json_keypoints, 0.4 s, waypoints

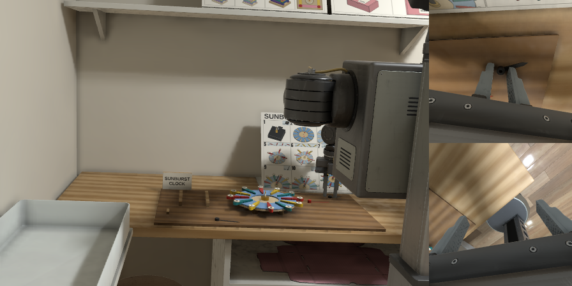R 403 -284 258, 0 0 -100, -50 -87 0, 110. L 630 17 24, 0 0 -100, -28 -96 0, 22. Camera -963 526 488, 98 -6 -19, -6 -100 5
{"right": {"points": [403.2, -284.1, 377.8, 435.3, -227.6, 257.8, 370.4, -340.3, 257.8]}, "left": {"points": [629.7, 17.2, 144.3, 624.0, -3.4, 24.4, 635.9, 37.3, 24.3]}}

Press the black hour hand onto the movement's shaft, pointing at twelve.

{"right": {"points": [403.1, -284.1, 377.9, 435.2, -227.6, 257.8, 370.3, -340.2, 257.9]}, "left": {"points": [629.6, 17.3, 144.4, 626.1, 3.9, 24.4, 633.6, 30.3, 24.4]}}
